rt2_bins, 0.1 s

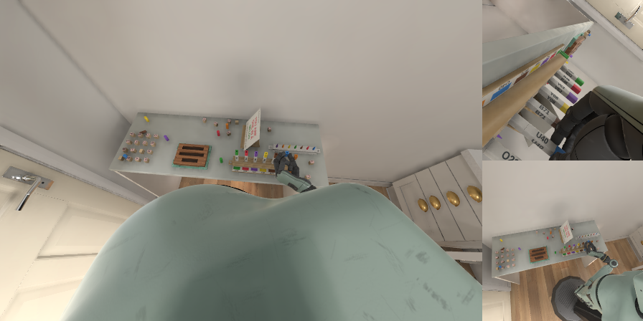R 265 -387 124, 80 -61 1, 61 79 -5, 9, tips 20 42 149, 31 70 150, 7 69 150, -13 52 68. Base. Head -33 62. Camera 84 -35 739, 39 -25 -88, -54 -84 0

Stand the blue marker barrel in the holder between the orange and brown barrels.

0 128 128 126 128 128 128 255 128 128 128 128 128 128 128 128 128 128 128 128 128 128 128 128 128
